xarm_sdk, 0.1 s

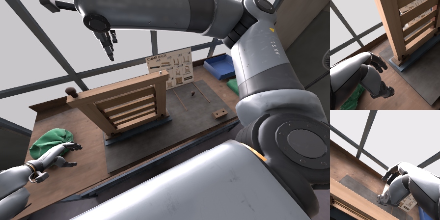R 567 -7 534, 2 4 -100, 100 1 2, 44, tips 17 17 124, 26 77 125, 6 77 124, -13 40 67. L 408 320 171, -2 -26 -97, -97 24 -5, 56, tips 17 -10 124, 27 -82 125, 6 -83 125, -16 -83 121. Base. Head -24 55. Camera 116 -29 741, 52 -23 -82, -41 -91 0
right.set_servo_cartesian([566.9, -7.0, 533.7, 179.1, -2.5, 90.5])
right.set_gripper_position(387)
right.move_thumb(16.8, 16.6, 123.7)
right.move_index(26.3, 76.9, 124.8)
right.move_middle(5.6, 76.9, 124.3)
right.move_ring(-13.1, 40.0, 66.6)
left.set_servo_cartesian([408.3, 319.6, 171.3, -177.3, -14.7, -104.7])
left.set_gripper_position(492)
left.move_thumb(16.8, -10.5, 123.7)
left.move_index(26.8, -82.3, 124.9)
left.move_middle(5.6, -82.7, 124.6)
left.move_ring(-15.8, -82.7, 121.2)
base.move(0.0, 0.0, 0.0)
head.move(-23.9, 55.0)

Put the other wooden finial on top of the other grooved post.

right.set_servo_cartesian([574.4, -63.9, 535.0, 179.5, -2.2, 89.5])
right.move_thumb(16.8, 16.4, 123.7)
right.move_index(26.1, 77.1, 124.8)
right.move_middle(5.6, 76.9, 124.2)
right.move_ring(-13.2, 39.9, 66.7)
left.set_servo_cartesian([408.3, 319.3, 171.5, -177.3, -14.7, -104.7])
left.move_thumb(16.9, -10.5, 123.7)
left.move_index(26.9, -82.5, 124.9)
left.move_middle(5.6, -83.4, 124.6)
left.move_ring(-15.9, -82.3, 121.1)
